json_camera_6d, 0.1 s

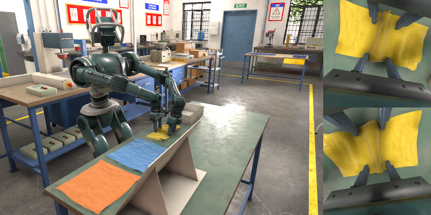R -23 138 1422, 7 95 29, -48 29 -83, 47. L 60 155 1377, -18 89 42, 48 -29 83, 49. Base. Camera 621, 1 -94 -33
{"right": {"position": [-0.023, 0.138, 1.422], "rotation": [0.877, 0.082, -0.474, -0.476, 0.290, -0.830], "gripper": 0.047}, "left": {"position": [0.060, 0.155, 1.377], "rotation": [-0.857, -0.355, 0.375, 0.482, -0.291, 0.827], "gripper": 0.049}, "base": [0.000, 0.000, 0.000]}

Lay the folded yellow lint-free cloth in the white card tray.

{"right": {"position": [-0.023, 0.141, 1.423], "rotation": [0.877, 0.082, -0.474, -0.476, 0.290, -0.830], "gripper": 0.050}, "left": {"position": [0.061, 0.157, 1.378], "rotation": [-0.857, -0.356, 0.372, 0.481, -0.297, 0.825], "gripper": 0.049}, "base": [0.000, 0.000, 0.000]}
